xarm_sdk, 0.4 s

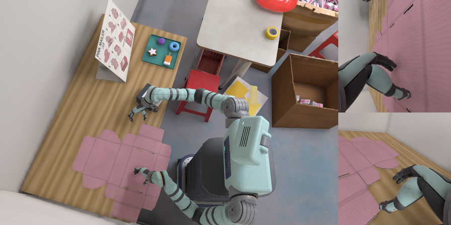R 540 -256 875, -6 44 -90, 99 13 -1, 60, tips 13 3 104, 18 76 105, 3 76 105. L 506 69 825, 33 35 -88, -63 77 7, 62, tips 13 -2 105, 18 -77 106, 3 -77 106. Base. Camera 473 256 2380, -7 -35 -93, -100 -3 8
right.set_servo_cartesian([540.2, -256.3, 875.1, -179.6, -26.1, 97.1])
right.set_gripper_position(635)
right.move_thumb(12.7, 3.3, 104.1)
right.move_index(17.7, 76.0, 105.1)
right.move_middle(3.2, 76.1, 105.3)
left.set_servo_cartesian([506.4, 69.0, 825.4, 175.5, 28.1, -142.9])
left.set_gripper_position(652)
left.move_thumb(12.8, -2.3, 104.9)
left.move_index(17.7, -76.6, 105.6)
left.move_middle(3.0, -76.8, 105.6)
base.move(0.0, 0.0, 0.0)

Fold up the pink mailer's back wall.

right.set_servo_cartesian([542.2, -255.0, 880.1, -180.1, -29.2, 98.4])
right.set_gripper_position(850)
right.move_thumb(12.7, -10.5, 103.2)
right.move_index(17.7, 88.0, 104.6)
right.move_middle(3.2, 89.7, 105.4)
left.set_servo_cartesian([503.8, 69.7, 810.7, 178.2, 29.6, -141.8])
left.set_gripper_position(756)
left.move_thumb(12.9, 3.0, 104.9)
left.move_index(17.2, -82.5, 105.8)
left.move_middle(3.0, -81.5, 105.5)
